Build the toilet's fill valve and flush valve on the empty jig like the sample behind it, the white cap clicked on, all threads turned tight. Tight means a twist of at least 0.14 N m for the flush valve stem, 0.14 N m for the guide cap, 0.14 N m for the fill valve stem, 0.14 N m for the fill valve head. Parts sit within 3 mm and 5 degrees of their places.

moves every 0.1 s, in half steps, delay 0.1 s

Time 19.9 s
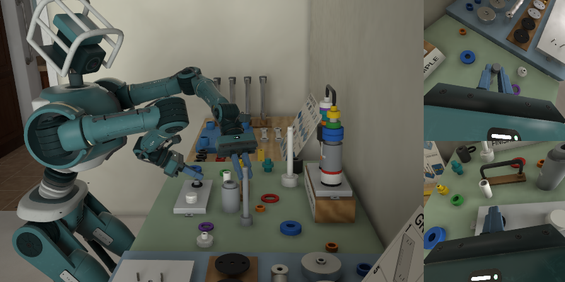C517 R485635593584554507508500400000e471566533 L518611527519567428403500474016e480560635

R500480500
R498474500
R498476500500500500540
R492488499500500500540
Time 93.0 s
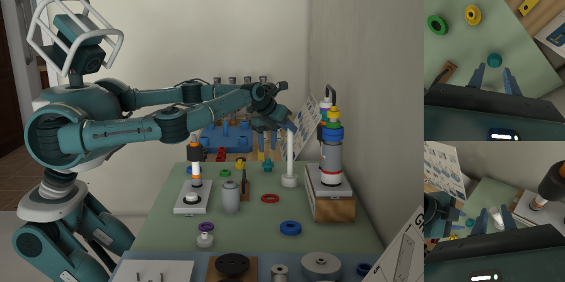C517 R561599600561567543557500418030e472571527 L546626629500600500591500542040e478576663

R500520500
R500508500500500500470
R500500500
hold
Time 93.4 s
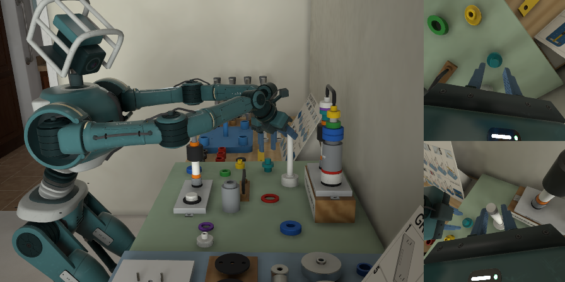C517 R561603600561567543557500418026e472574527 L546626629500600500591500542040e478576663

hold
hold
hold
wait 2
R500484500
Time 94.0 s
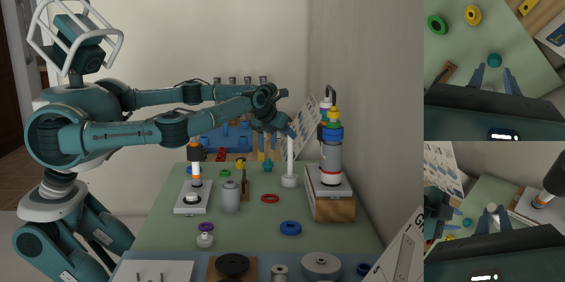C517 R561603600561567543557500418019e472574527 L546626629500600500591500542040e478576663

R496470498
R477462488500496498500
R454460476502490500500
R429452463502488500500
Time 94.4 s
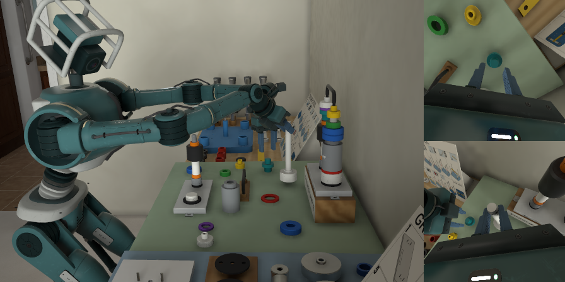C517 R558597598561566544559500419019e472572524 L546626629500600500591500542040e478576663

R411448455500486500500
R399450450500484502500
R397452450500482502500
R393456452500482502500
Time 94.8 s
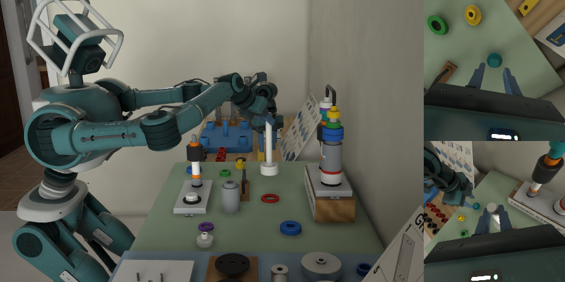C517 R539586588556566550567500426019e468568503 L546626629500600500591500542040e478576663

R391462454500478502500
R387470451502474500500
R387480451502468500500
R387494449500462502500
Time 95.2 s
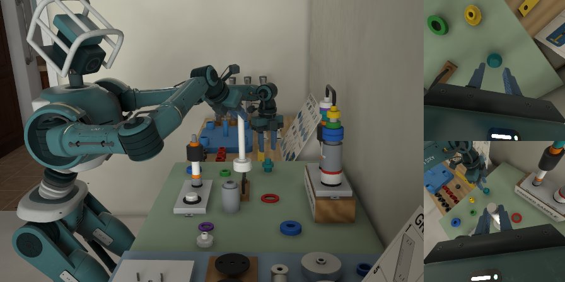C517 R516579577547566558578500437019e458567484 L546626629500600500591500542040e478576663

R388504445500458502500e435524425
R396518442500458500500e429528429
R408526443500462500500
R433526457500470502500
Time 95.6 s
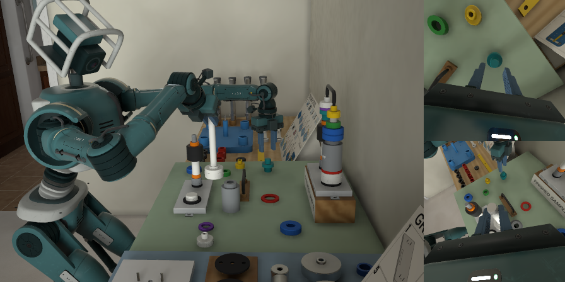C517 R494581565529566569593499462019e445572468 L546626629500600500591500542040e478576663

R458518473500480502500
R479510486
hold
hold
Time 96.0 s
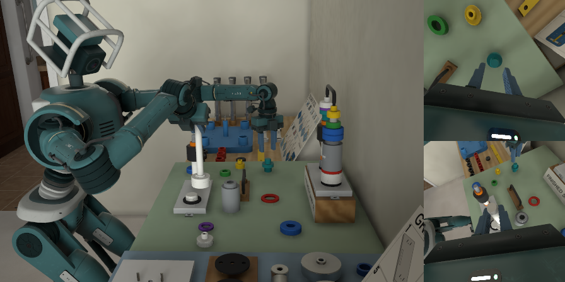C517 R486585560520567572596500473019e437576462 L546626629500600500591500542040e478576663

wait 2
R488502505
R473506510
R463518515
R463530515
